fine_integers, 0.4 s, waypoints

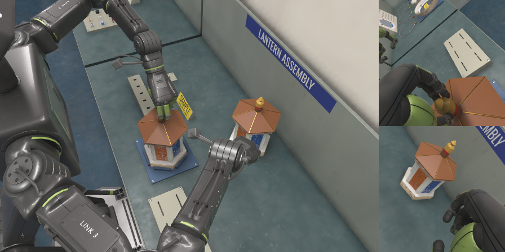R 502 -259 1010, 0 0 -100, 87 50 0, 17, tips 17 24 106, 17 69 108, 6 43 74, -10 40 66, -21 39 59. L 372 4 1011, 0 0 -100, -1 100 0, 20, tips 15 -30 124, 23 -66 125, 6 -64 125, -10 -43 56, -22 -41 51. Base. Camera 218 -588 1731, 24 56 -80, 92 -40 0
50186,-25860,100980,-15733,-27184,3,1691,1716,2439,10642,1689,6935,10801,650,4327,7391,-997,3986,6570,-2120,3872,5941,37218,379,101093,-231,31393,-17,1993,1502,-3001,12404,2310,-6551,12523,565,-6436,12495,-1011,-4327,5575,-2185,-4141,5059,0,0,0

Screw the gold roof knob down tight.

50181,-25919,100973,-15728,-27180,0,1702,1646,2363,10650,1694,6954,10798,651,4328,7402,-1003,3999,6528,-2085,3873,5939,37210,341,101049,8933,30149,-18,501,1518,-3851,12193,2309,-5970,12420,662,-5947,12402,-1024,-4355,5561,-2144,-4142,5053,5,3,-1
